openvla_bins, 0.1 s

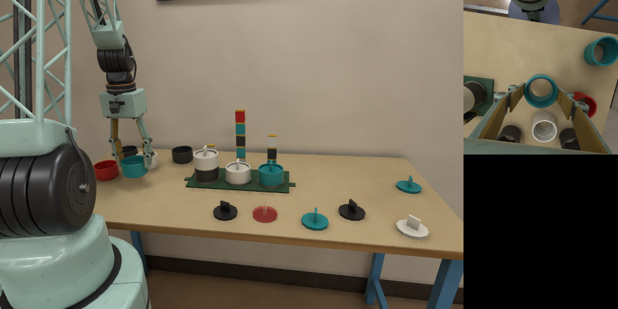R -341 18 1015, 2 92 40, -98 -5 17, 88. Base. Camera 1289, -3 -92 -39

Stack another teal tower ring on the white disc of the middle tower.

144 118 124 128 128 128 114 128 128 128
